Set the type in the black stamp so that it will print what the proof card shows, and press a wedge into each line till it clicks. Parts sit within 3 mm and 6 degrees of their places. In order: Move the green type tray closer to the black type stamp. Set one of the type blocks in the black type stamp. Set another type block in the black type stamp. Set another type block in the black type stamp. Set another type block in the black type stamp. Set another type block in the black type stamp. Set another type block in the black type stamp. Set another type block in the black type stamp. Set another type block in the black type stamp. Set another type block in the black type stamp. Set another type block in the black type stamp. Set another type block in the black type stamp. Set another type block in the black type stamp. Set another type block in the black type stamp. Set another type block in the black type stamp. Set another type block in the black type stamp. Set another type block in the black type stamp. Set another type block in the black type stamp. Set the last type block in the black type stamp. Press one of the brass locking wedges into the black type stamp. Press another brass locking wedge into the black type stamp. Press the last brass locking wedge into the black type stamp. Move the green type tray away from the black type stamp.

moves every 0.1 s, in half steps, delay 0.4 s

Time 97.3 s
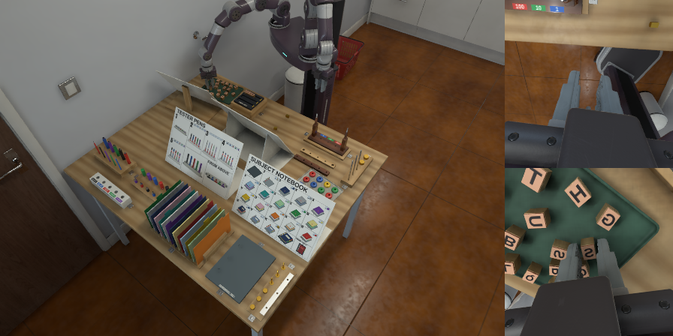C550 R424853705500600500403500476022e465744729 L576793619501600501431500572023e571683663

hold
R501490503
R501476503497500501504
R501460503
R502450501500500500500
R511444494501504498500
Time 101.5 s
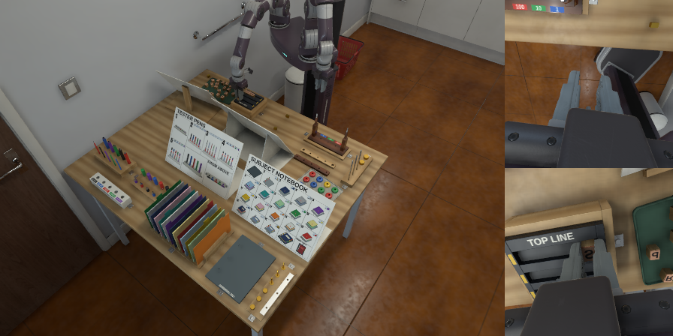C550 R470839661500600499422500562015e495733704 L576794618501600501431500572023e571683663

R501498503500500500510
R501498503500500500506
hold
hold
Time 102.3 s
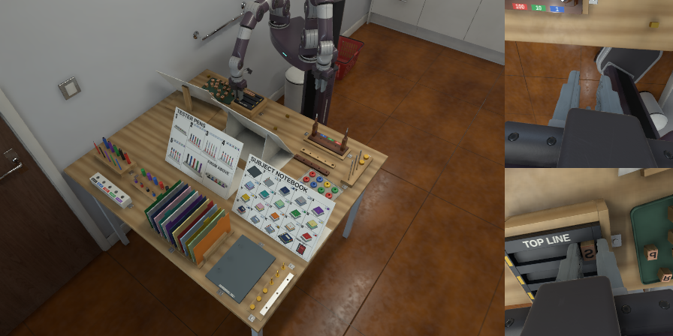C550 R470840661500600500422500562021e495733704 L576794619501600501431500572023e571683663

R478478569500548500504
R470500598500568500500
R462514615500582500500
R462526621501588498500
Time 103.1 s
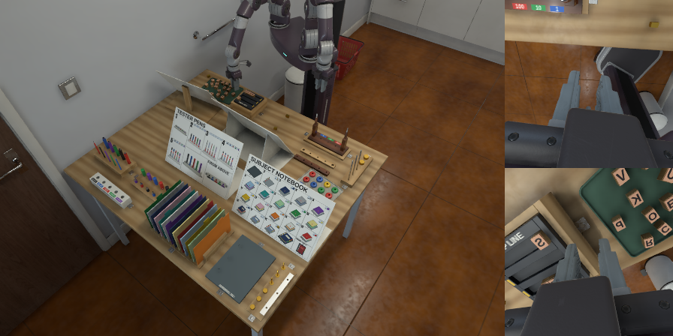C550 R464834679500600499457500590025e490722714 L576794619501600501431500572023e571683663

R488530543502530501500
hold
R500504504
hold
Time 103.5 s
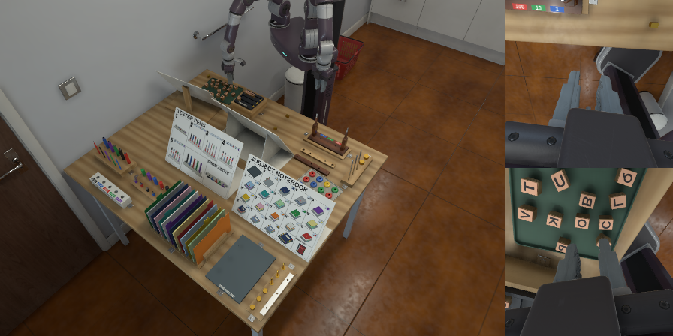C550 R457839700500600500510500599025e482722725 L576794618501600501431500572023e571683662

R501500503500500500500
hold
hold
R501512503
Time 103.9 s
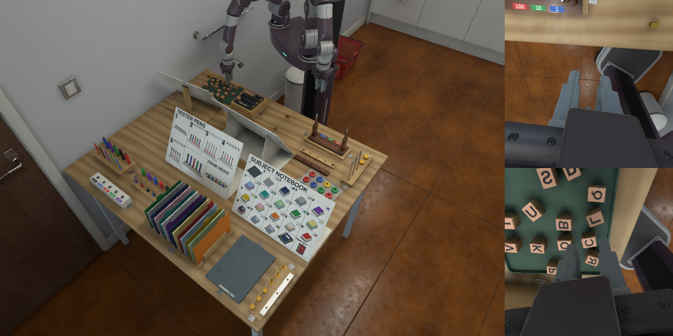C550 R455844708500600500530500596025e479724727 L576794619501600501431500572023e571683662

R501528503
R501534503
R500530500
R502526501
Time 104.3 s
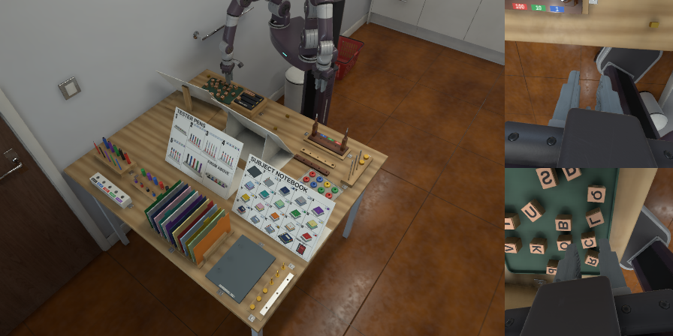C550 R455845708500600500530500596025e479724727 L576794619501600501431500572023e571683662

R501520503
hold
R501502503499500502488
hold
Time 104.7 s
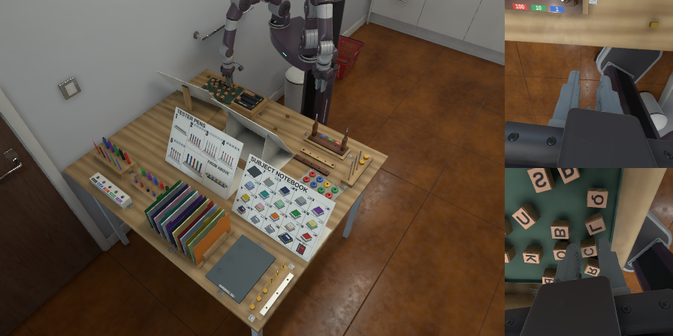C550 R455850708500600501530499596025e477730725 L576794619501600501431500572023e571683663

hold
hold
R501496503500500500493
R501486503500500500504
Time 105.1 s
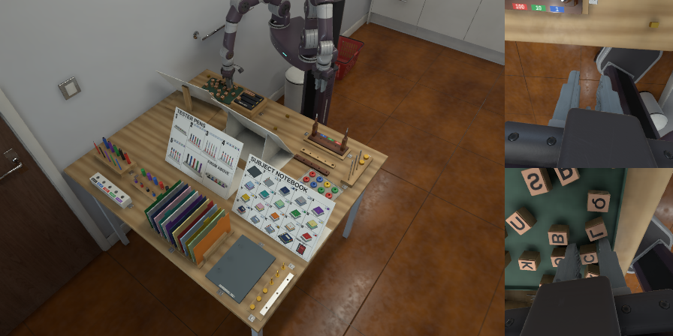C550 R455854708500600500530500596019e477732725 L576794619501600501431500572023e571683662

R502472501
R500456500
R503446499500496500500
R507440490498478499500
R511444474498454499500
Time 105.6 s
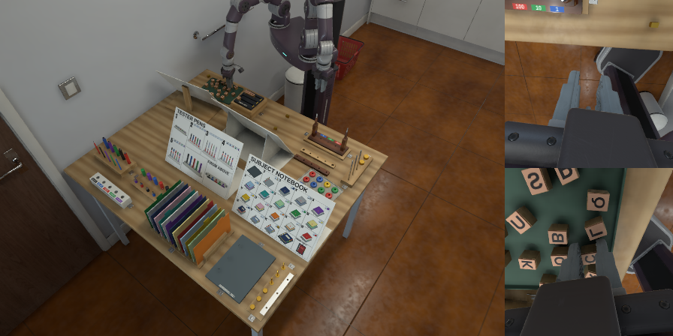C550 R455853708500600500530500596019e477731725 L576794619501600501431500572023e571683662

R518456453499424502500
R528468438498398505500
R530474428497386507500
R531476426497384507500
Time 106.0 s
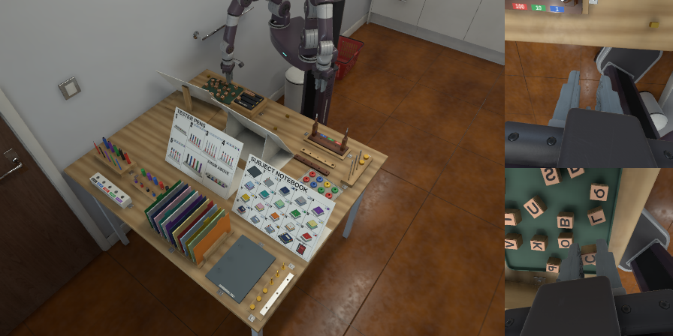C550 R455843707499600500524501597019e480723727 L576794619501600501431500572023e571683662

R530476428499382506500
R531478431499384508500
R530480428500384511500
R530484428500384511500
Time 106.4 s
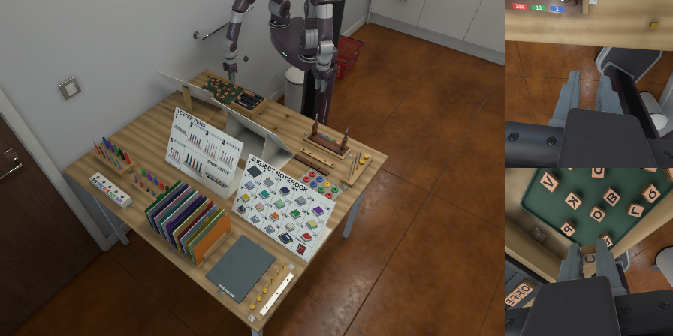C550 R460835695497600497459501591019e487718722 L576794619501600501431500572023e571683663

R531490426501382512500
R530496428501384512500
R529500430502386514500
R526502435502398514500
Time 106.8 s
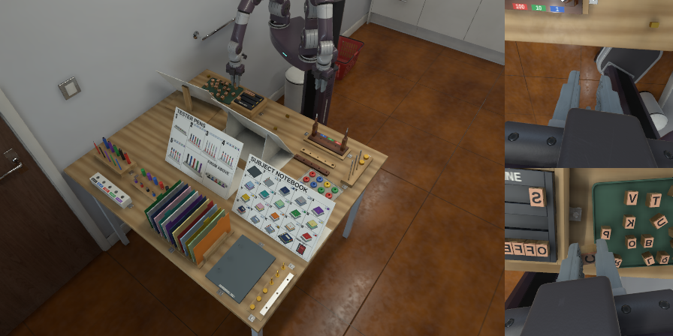C550 R465831681495600494408498539019e494718716 L576794618501600501431500572023e571683663

R519516456500428509500
R512528477500460504500
R505524493499484502500
hold
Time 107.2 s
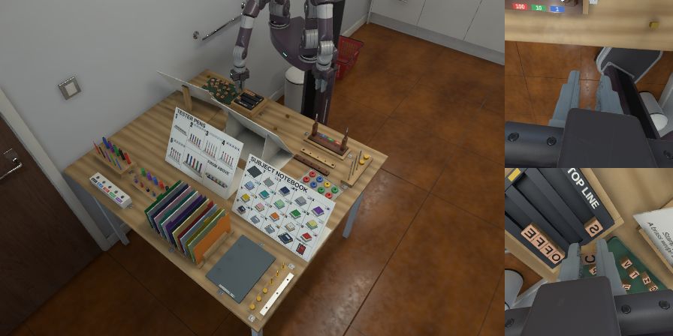C550 R472830663493599491415489449019e499721709 L576794618501600501431500572023e571683663

hold
hold
hold
R498502504
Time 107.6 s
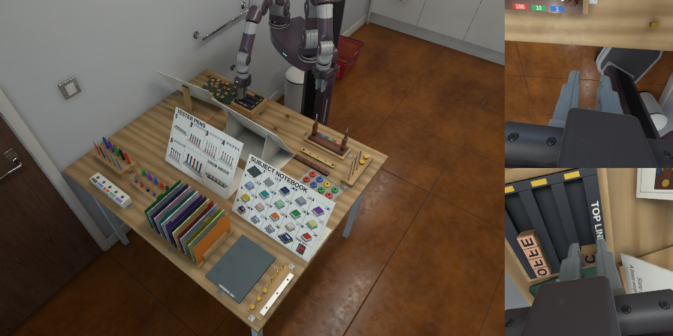C550 R475834657492599490439487422019e500726705 L576794618501600501431500572023e571683663

R498508504
R498510504499502502500
R500510504
R501510503
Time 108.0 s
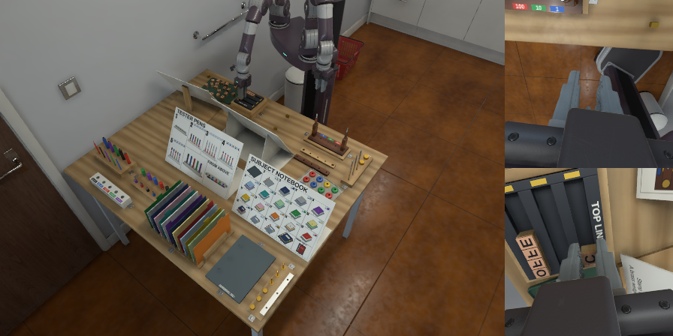C550 R475834657492599489439486422019e500726705 L576794619501600501431500572023e571683663

R501508503
R502504505
R504500506501500498500
R503502503505500493500
